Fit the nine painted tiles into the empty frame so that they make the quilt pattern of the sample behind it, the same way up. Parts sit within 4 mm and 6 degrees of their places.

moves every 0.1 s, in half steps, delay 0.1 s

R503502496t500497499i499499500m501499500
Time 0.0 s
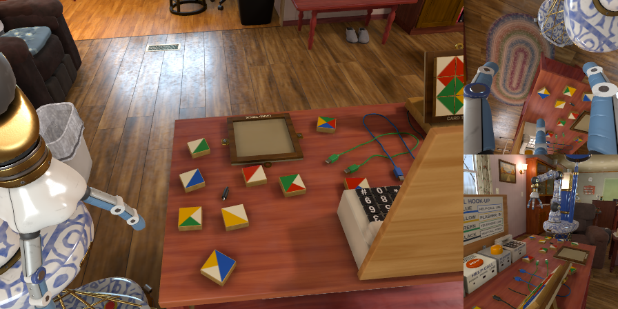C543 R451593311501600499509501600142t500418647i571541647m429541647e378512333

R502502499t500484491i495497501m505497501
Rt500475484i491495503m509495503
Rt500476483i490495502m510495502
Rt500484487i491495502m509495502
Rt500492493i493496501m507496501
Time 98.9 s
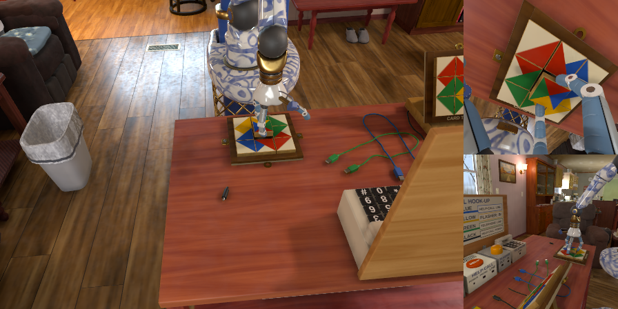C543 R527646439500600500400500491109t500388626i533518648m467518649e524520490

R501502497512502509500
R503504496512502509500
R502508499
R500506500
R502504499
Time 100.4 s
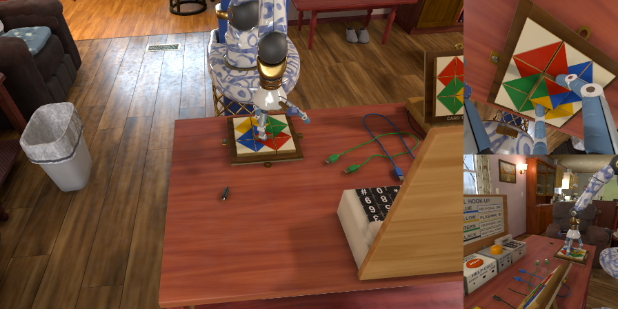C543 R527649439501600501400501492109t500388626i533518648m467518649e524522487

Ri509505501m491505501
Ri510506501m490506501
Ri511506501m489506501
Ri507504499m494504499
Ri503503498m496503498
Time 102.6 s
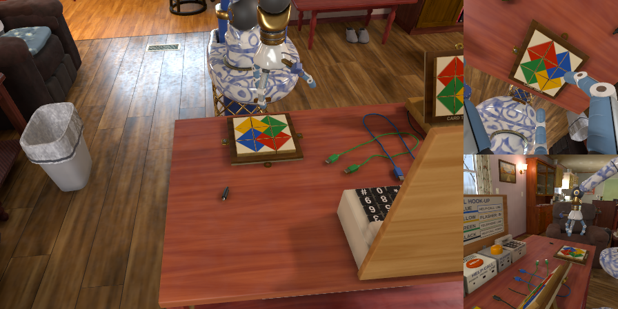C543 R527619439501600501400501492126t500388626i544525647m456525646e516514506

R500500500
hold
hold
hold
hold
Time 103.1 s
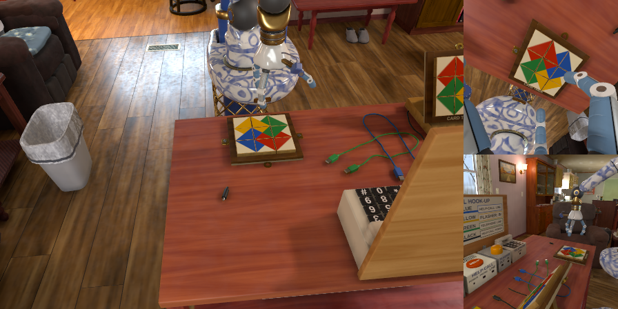C543 R527619439501600502400501492126t500388626i544525647m456525646e516514506

hold
hold
hold
hold
hold
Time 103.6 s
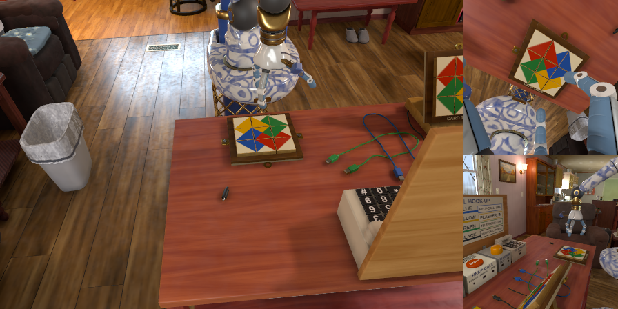C543 R527619439501600502400501492126t500388626i544525647m456525646e516514506

done
